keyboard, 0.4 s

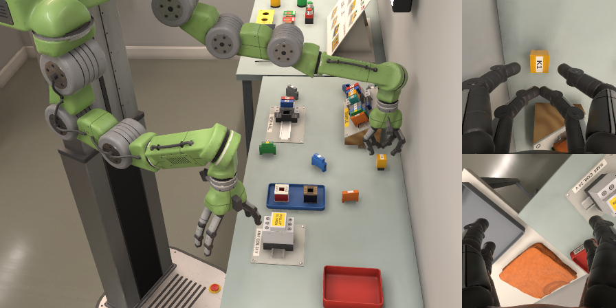R -69 949 921, 0 100 0, 79 0 61, 126, tips 18 -74 147, 18 74 147, -18 74 147, -18 -74 147. L 392 1075 1365, 0 100 0, -99 0 12, 47, tips 18 32 146, 18 -32 147, -18 -5 147, -18 7 147. Base. Camera 1142, -4 62 79, 100 7 0

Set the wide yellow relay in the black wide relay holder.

L> f21 x13 thumb 0 -6 0 index 0 5 0
